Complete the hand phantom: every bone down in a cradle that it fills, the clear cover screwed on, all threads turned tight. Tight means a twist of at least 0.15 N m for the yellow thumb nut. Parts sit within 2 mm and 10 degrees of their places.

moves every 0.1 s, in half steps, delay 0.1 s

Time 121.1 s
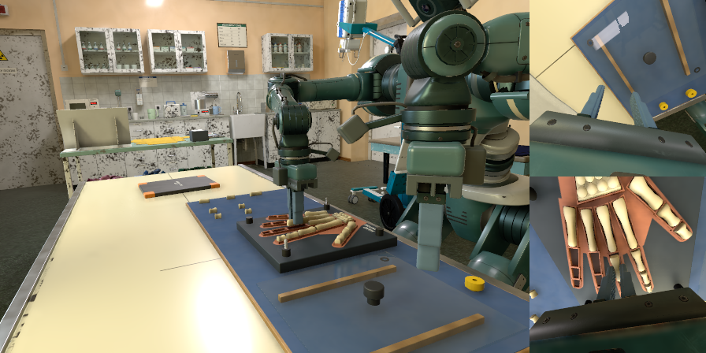C513 R517565429500600500538500407010e515494503 L545546338500600501541500591047e620489338

R500508500
R500506500
hold
hold
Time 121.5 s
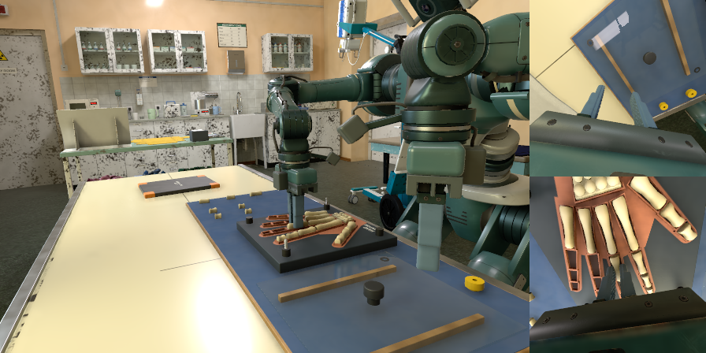C513 R517567429500600500537500407010e515495503 L545546338500600501541500591047e620489338

hold
R500500500500500500506
hold
hold
hold
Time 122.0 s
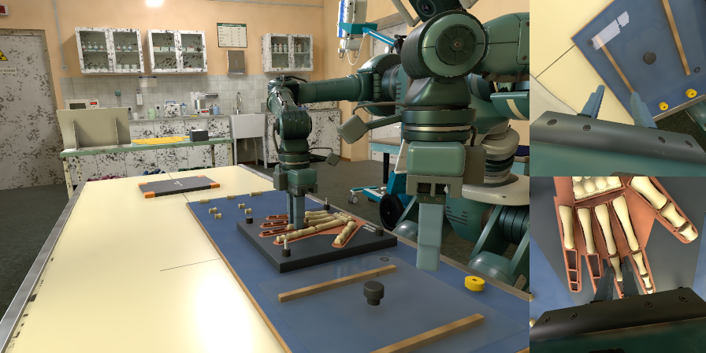C513 R517567429500600500538500407016e515495503 L545546338500600501541500591047e620489338

R500496500
R501488502
R501476512500498500500
R501464529
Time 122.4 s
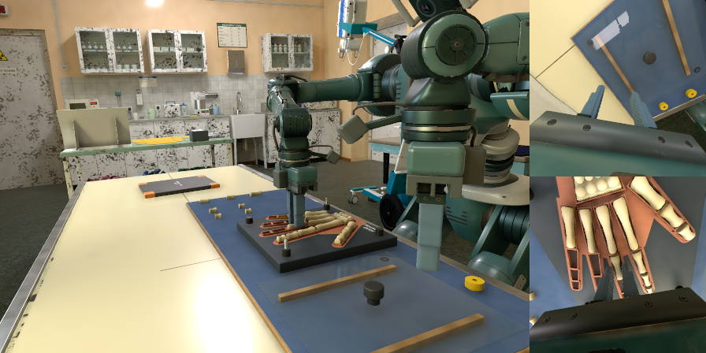C513 R518564430500600500538500408016e515494504 L545546338500600501541499591047e620489338

R503462550500496500507e491472552
R503474575500494500500e491472574
R504488596500492500500
R507498610502492499500
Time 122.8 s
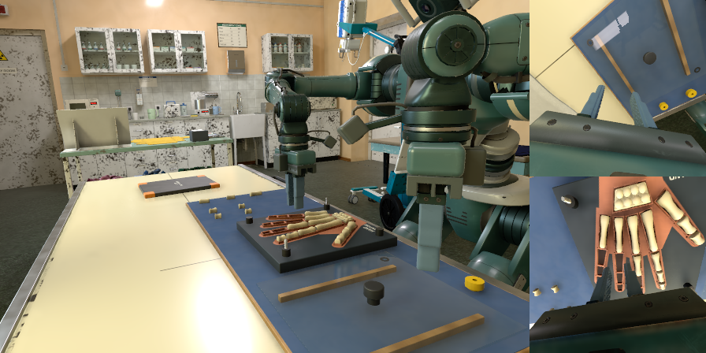C513 R518559443499600499541500409023e513489514 L545546338500600501541499591047e620489338

R506500615502492499500
R507500617502490499500
R507502617500490500500e529492616
R506502615500492500500
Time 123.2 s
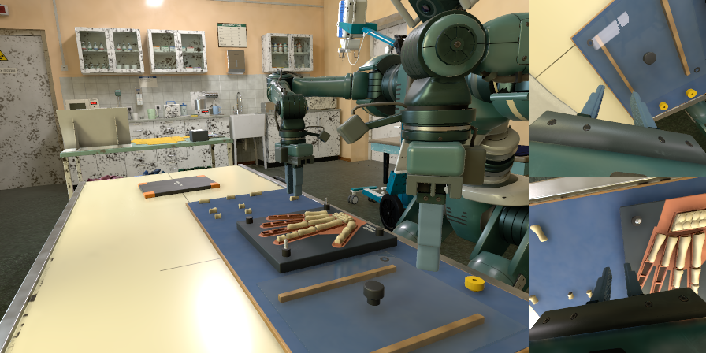C513 R519558468500600499547500412023e515488539 L545546338500600501541499591047e620489338

R506504615502492499500
R506510615502490499500
R506520602502492499500
R504530586502494499500
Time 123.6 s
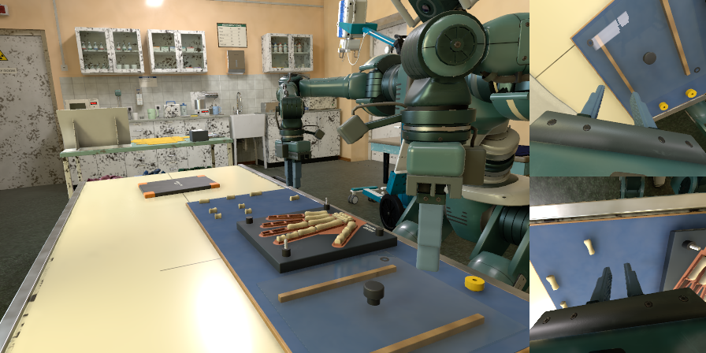C513 R520560493500600499553499415023e526489564 L545546338500600501541499591047e620489338

R503536565503494500500
R501534539
R500526517500500500500
R499516506
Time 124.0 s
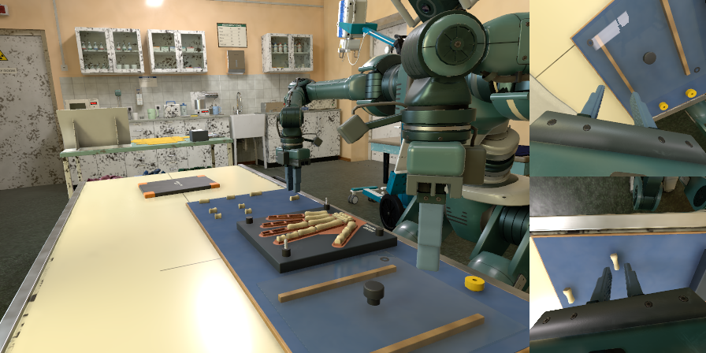C513 R521567505500600500556500417023e535492576 L545546338500600501541500591047e620489338

hold
R500502500
hold
hold
R500510500500498500500
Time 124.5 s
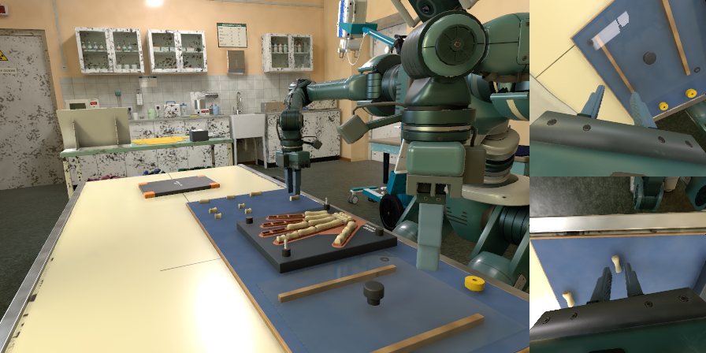C513 R521569505500600499556500417023e536493577 L545546338500600501541500591047e620489338

R500518500500498500497
R500518500
R500512500
R500508500
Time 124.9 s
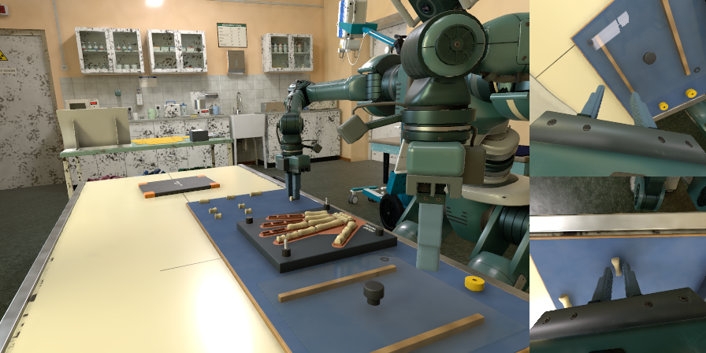C513 R521572505500600500556500417020e535494576 L545546338500600501541500591047e620489338

R500504500500500500488
hold
hold
hold
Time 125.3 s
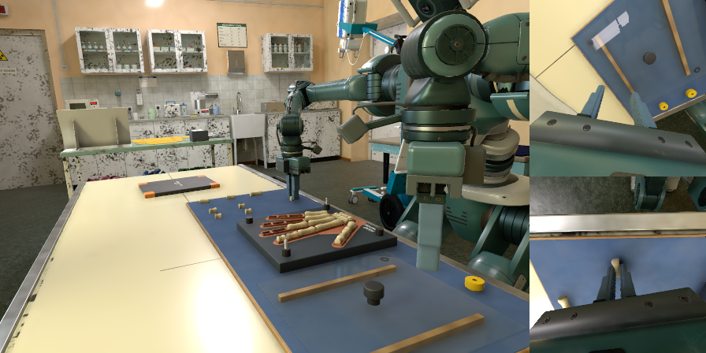C513 R521573505500600500556500417009e535494576 L545546338500600501541500591047e620489338

R502498499
R500492497
R498482494
R496460478500502500500e485482486
R492442456500504500500e472474469 Le500504500
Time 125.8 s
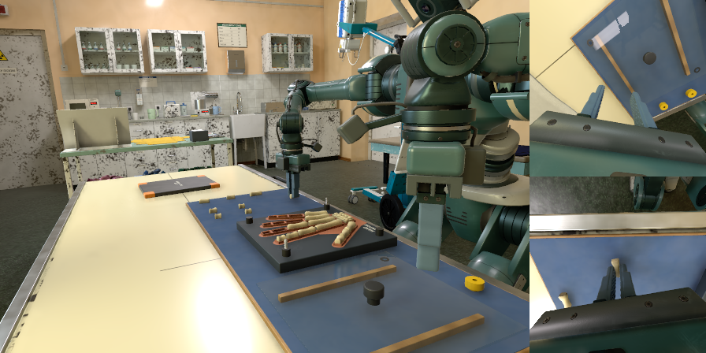C513 R521570504500600500556500417009e535494576 L545546338500600501541500591047e620489338

R485444426500506500500e451478441
R483458403500506500500e437478412
R481478387500508500500
R478492380500510500500
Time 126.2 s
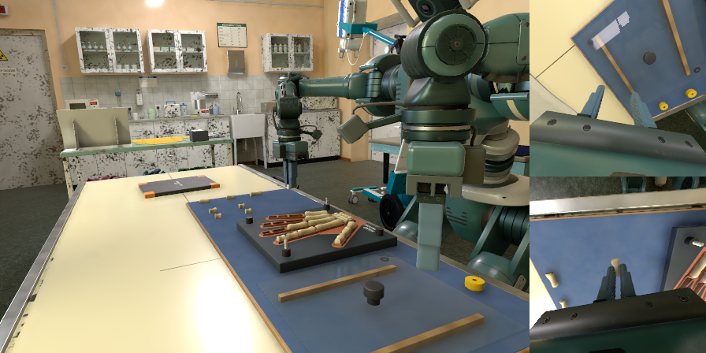C513 R518559486500600500553500415009e525488563 L545545338500600501541500591047e620489338

R476500378500510500500
R476500378500508500500
R478500377498508501500e476502378
R476500378498510501500e488502380
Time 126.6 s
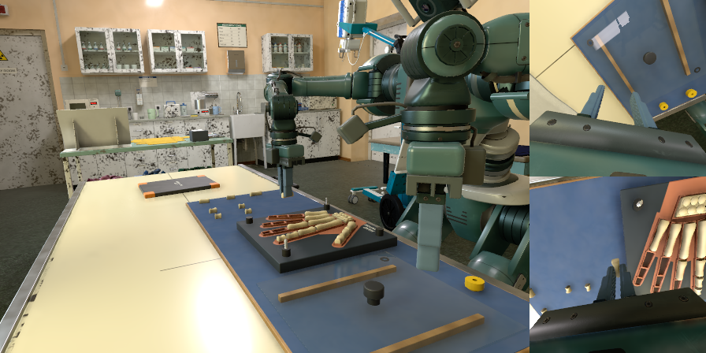C513 R513558459500600500546500411009e514488537 L545546338500600501541500591047e620489338

R476502381498510501500e498508387
R477502385498508501500e507512385
R482506402498506501500e513510403
R486510424498506501500
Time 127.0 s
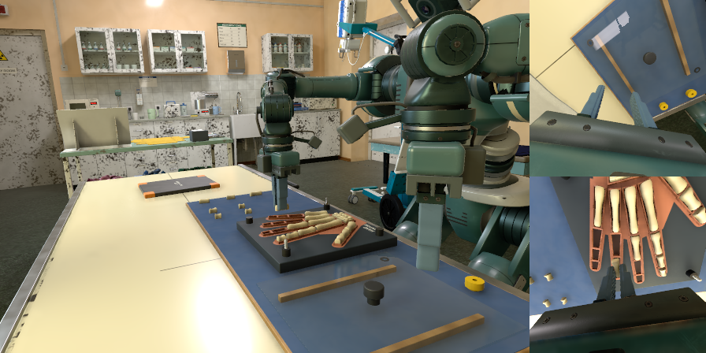C513 R509559434500600500540500409009e513490510 L545545338500600501541500591047e620490338

R488518454
R492524479500502500500
R494518492
R497510500
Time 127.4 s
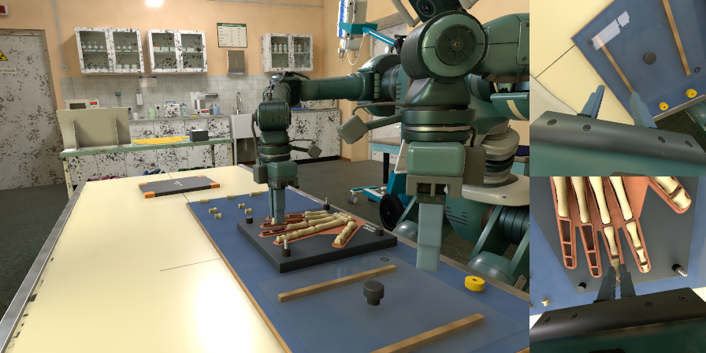C513 R507563424501600500538500407009e516493498 L545546338500600501541500591047e620489338

R498506501498500501500
hold
hold
hold
R500506500
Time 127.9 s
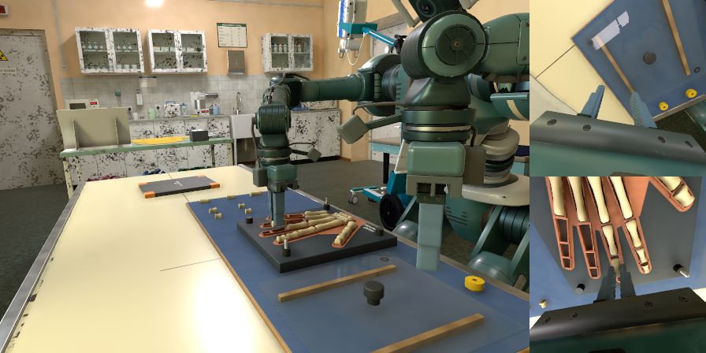C513 R507564424500600500538500407009e516494498 L545546338500600501541500591047e620489338

R501512502
R501514502
R500512500
R500510500
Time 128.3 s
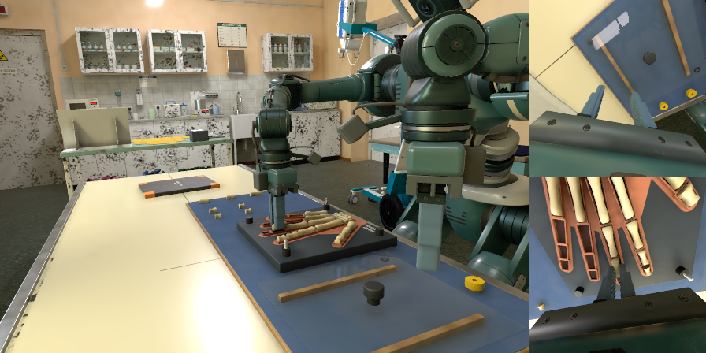C513 R507566425500600500538500407009e516495498 L545546338500600501541500591047e620489338

R500506500
hold
hold
R500500500500500500506
hold
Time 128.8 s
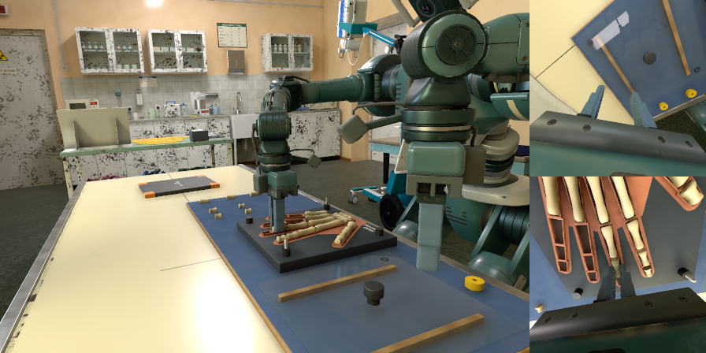C513 R507567424500600500538500407009e516496498 L545546338500600501541500591047e620489338

hold
hold
hold
R500492503
R498482507
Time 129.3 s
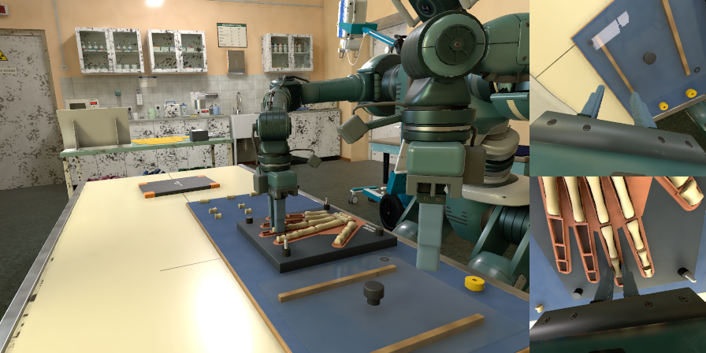C513 R507567424500600500538500407015e516496498 L545546338500600501541500591047e620489338

R493468520
R486460538500500500508
R473468565
R464484589500498500500e486482585
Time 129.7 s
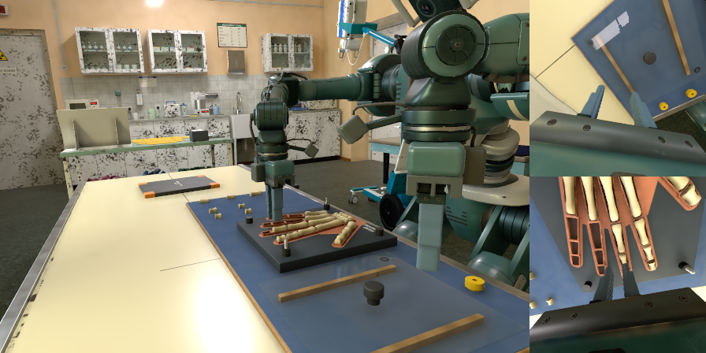C513 R505560431500600499538500407023e514492507 L545546338500600501541499591047e620489338

R458494604e490484594
R458500611
R456506612
R457510609502498499500
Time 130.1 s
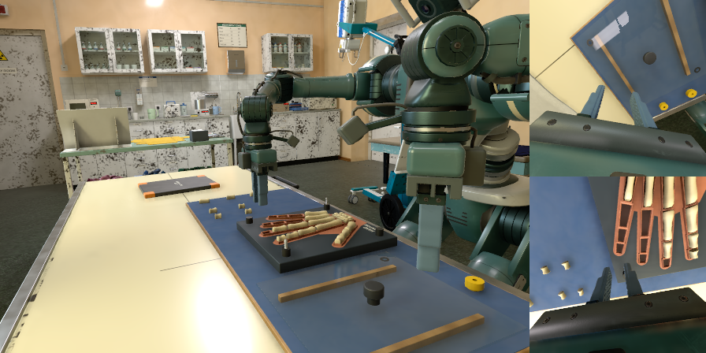C513 R497559451500600499539499408023e513490524 L545546338500600501541499591047e620489338

R463524597e512504573
R470534580
R479536553
R488534531
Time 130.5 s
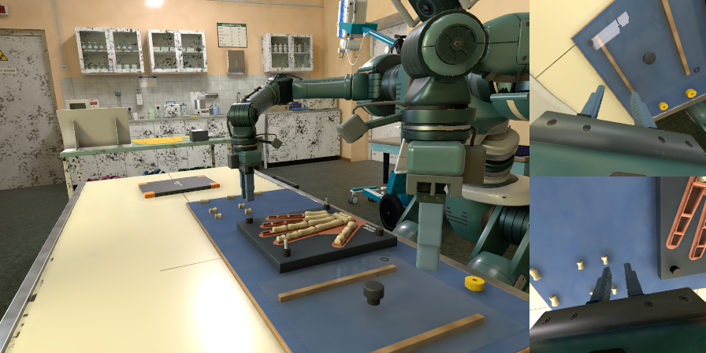C513 R488563472500600499539499408023e515491541 L545545338500600501541500591047e620489338

R494524512
R497512502
hold
R502500499
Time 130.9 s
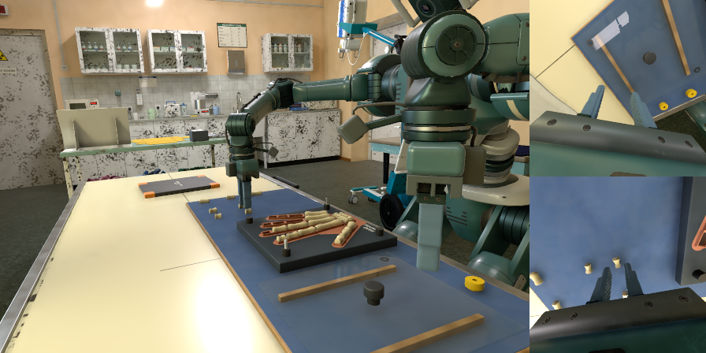C513 R486569476500600500539500408023e516494543 L545546338500600501541500591047e620489338

R502500499
hold
R500502500
R500510500500498500500
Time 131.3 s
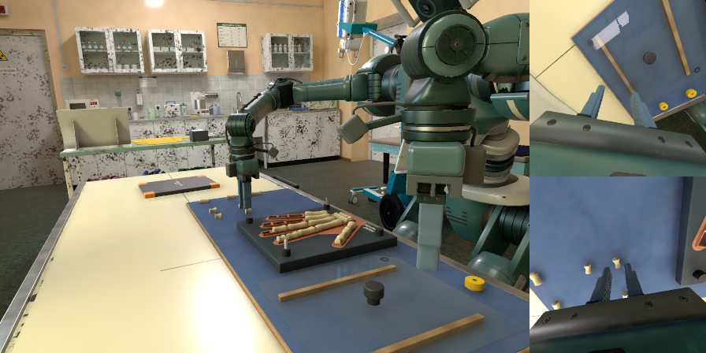C513 R486569476500600500539500408023e516494543 L545546338500600501541500591047e620489338

R500516500500498500497
R500516500500498500500
R502512499500498500495
R500508500
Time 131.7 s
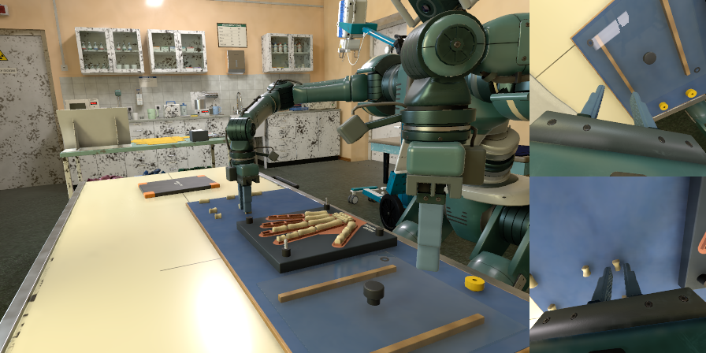C513 R487572476500600500541500409018e516495542 L545546338500600501541500591047e620489338

R500504500
R500502500
R500500500500500500490
R500500500
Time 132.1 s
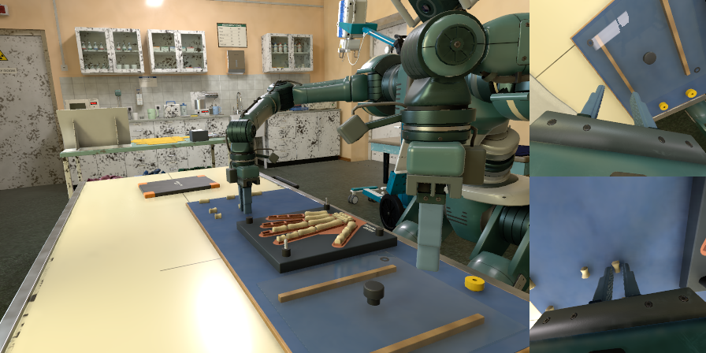C513 R487572476500600500541500409010e516496542 L545546338500600501541500591047e620489338

hold
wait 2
R500494500
R500484497
R504466485
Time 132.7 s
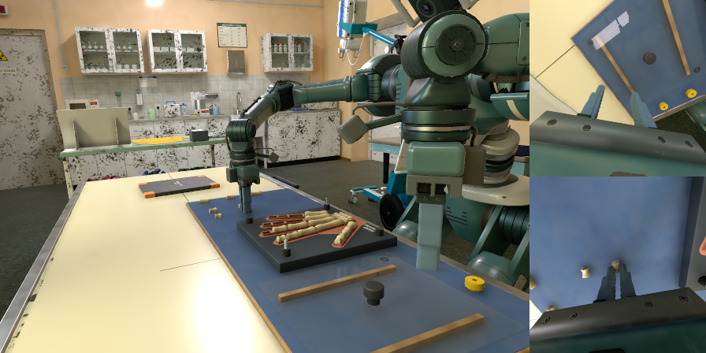C513 R487572476500600500541500409009e516496542 L545546338500600501541500591047e620489338

R508452467
R514446442500502500500
R519452421e489476441
R521470404500502500500e489480421
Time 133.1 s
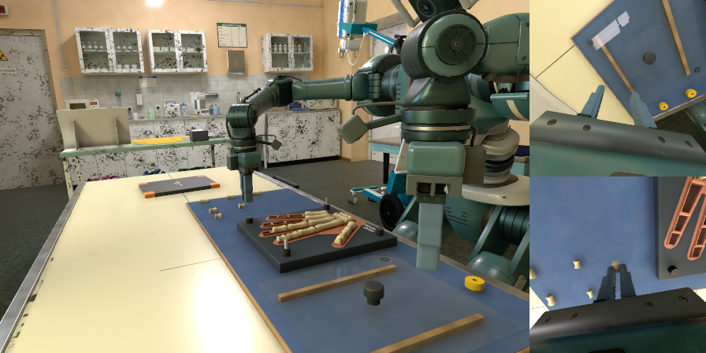C513 R489561466500600500540500408009e514492538 L545546338500600501541500591047e620489338

R524486395
R524496392500502500500
R524500392
R524502395
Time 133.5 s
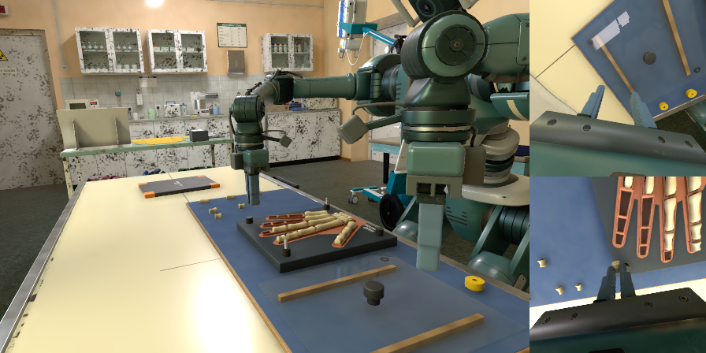C513 R494558443500600500539500408009e513490518 L545546338500600501541500591047e620489338

R523502403e516506408
R518506424498502501500e518504427
R514514445e516508448
R506520468
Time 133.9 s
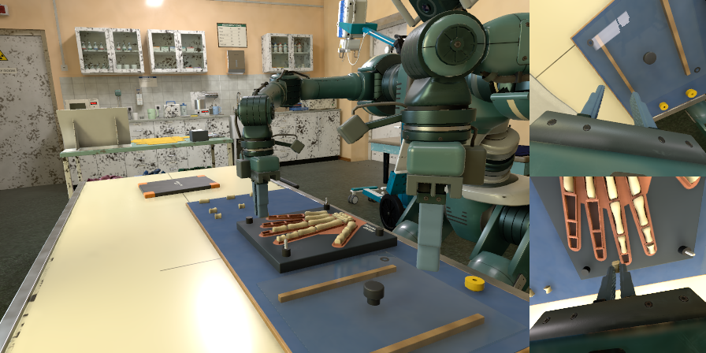C513 R499560423500600500538500408009e517493496 L545546338500600501541500591047e620489338

R502520486
R499514496
R499508498500500500500
hold
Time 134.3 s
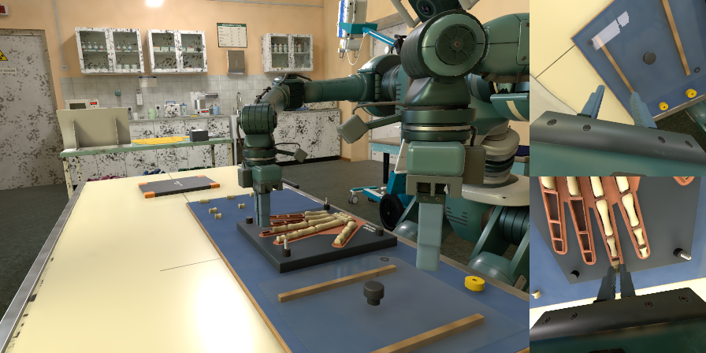C513 R500563421500600500538499407009e518495494 L545546338500600501541500591047e620489338

hold
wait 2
R500506500
R501514502
R501516502
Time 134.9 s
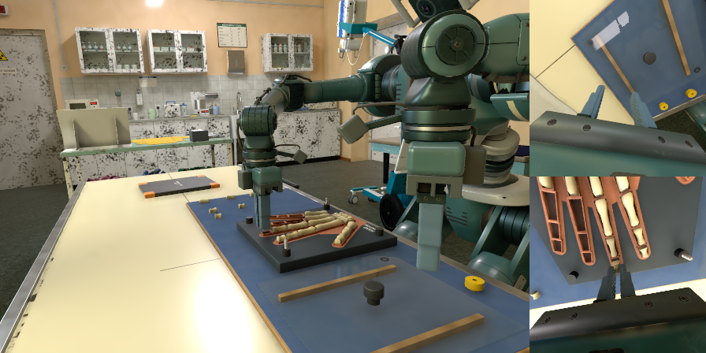C513 R500565421500600500538499408009e518496493 L545546338500600501541500591047e620489338

R500512500
R500508500
R500506500
hold
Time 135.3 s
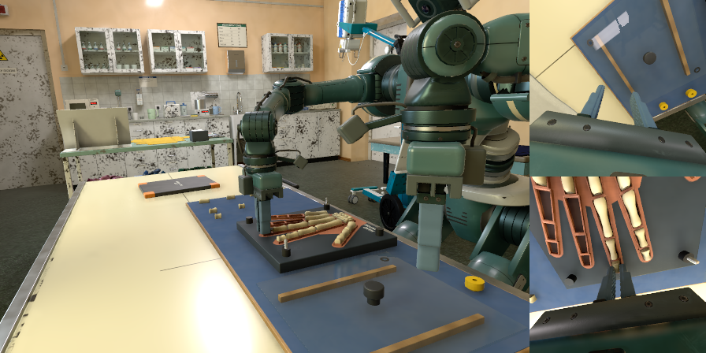C513 R500567421500600500538500408009e518497493 L545546338500600501541500591047e620489338

hold
hold
R500498500500500500506
hold
hold
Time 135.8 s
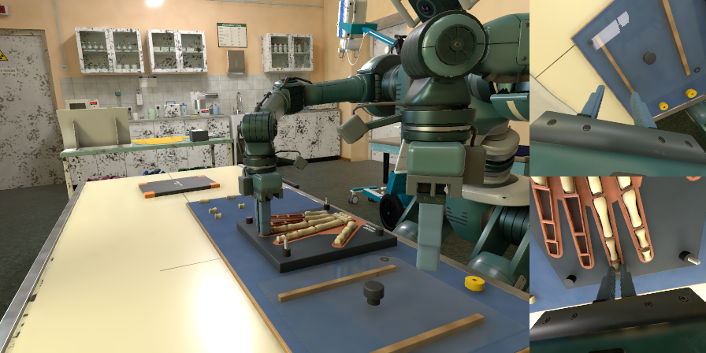C513 R500567421500600500538500408014e518497493 L545546338500600501541500591047e620489338

hold
R500496500
R498490501
R498478511
R499464528
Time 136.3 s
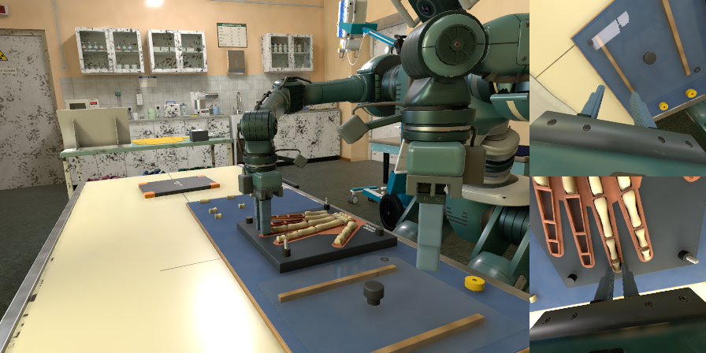C513 R500566421500600500538500408015e518496493 L545546338500600501541500591047e620489338

R498464551500500500509
R494476576500498500500e480474580 Le500500500
R492488596e482480596
R491496609e488486608
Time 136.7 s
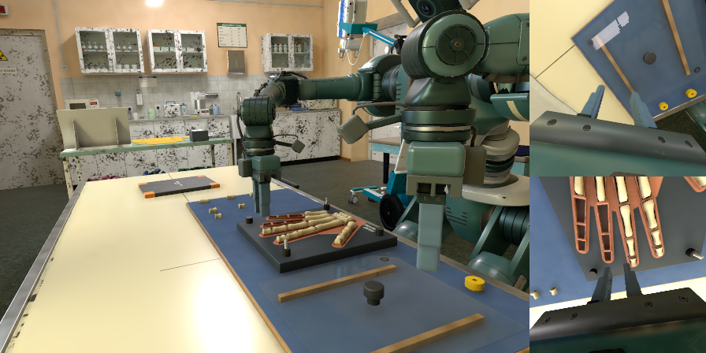C513 R499559432500600499539500408024e514491506 L545546338500600501541499591047e620489338

R490500614502498499500e496492608
R492500616e505492611
R492500616500498500500
R492502616500498500500
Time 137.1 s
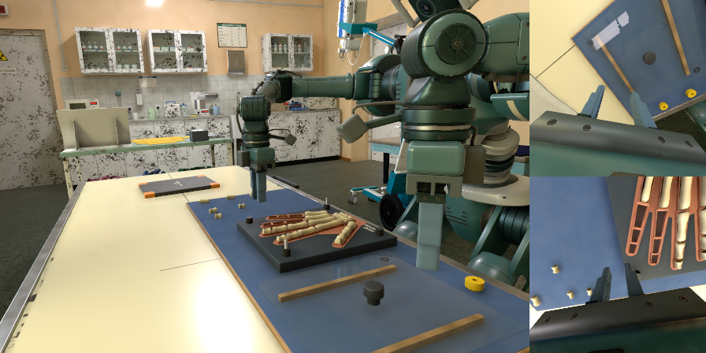C513 R497558457500600499540500408024e513489530 L545545338500600501541500591047e620489338

R490500614502496499500
R490500614
R490500617e543496595
R490500617500498500500e548498589
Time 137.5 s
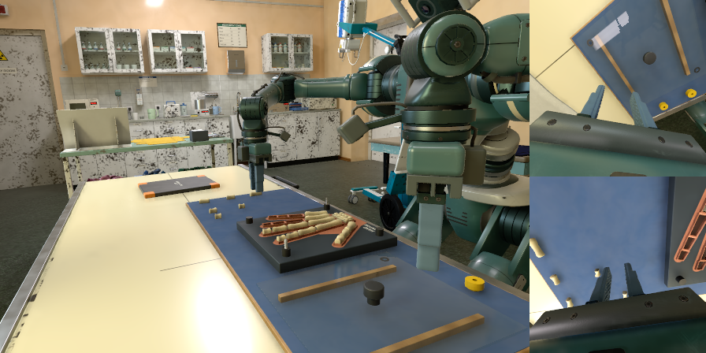C513 R494558482500600499542500409024e519489553 L545546338500600501541499591047e620490338

R490504614e552500581
R492512613502498499500
R494518602502498499500
R494530586
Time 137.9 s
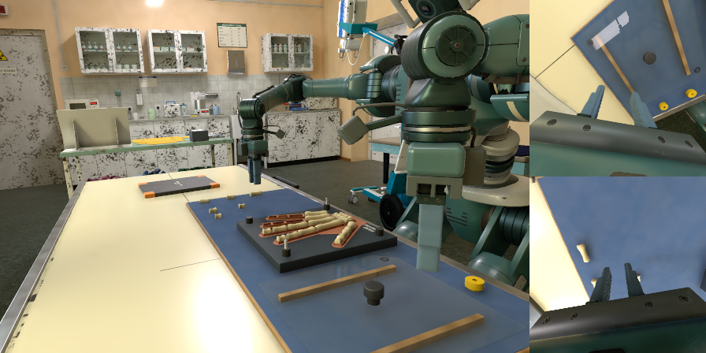C513 R492559508500600499543499410024e531490571 L545546338500600501541499591047e620490338

R493536565
R496534538
R498526517500498500500
R499516506
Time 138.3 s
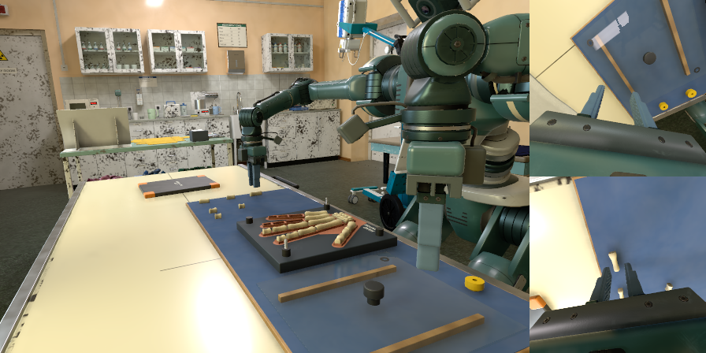C513 R491566522500600499543499410024e538492579 L545546338500600501541500591047e621490338

R500508503
R500502500
hold
hold
R500508500
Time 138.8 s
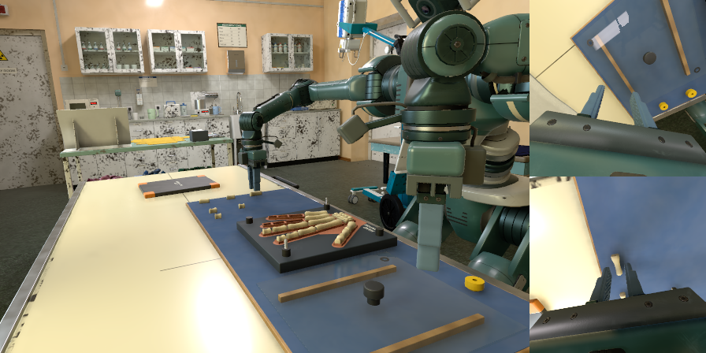C513 R491569523500600499544499410024e538493579 L545546338500600501541500591047e620490338

R500516500500500500497
R500518500
R500514500
R500508500
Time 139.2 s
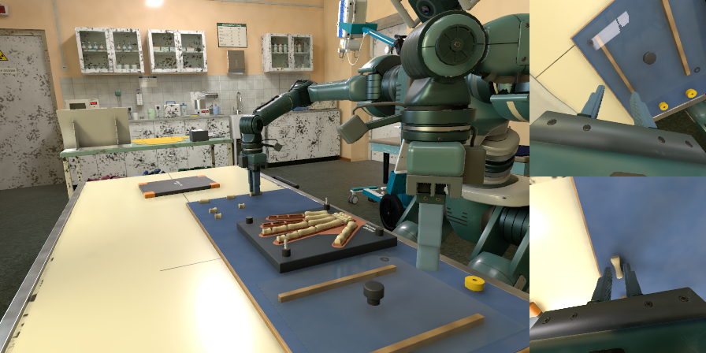C513 R491572523500600499544499410021e538494578 L545546338500600501541500591047e620490338

R502504499500500500487
hold
R500500500
hold
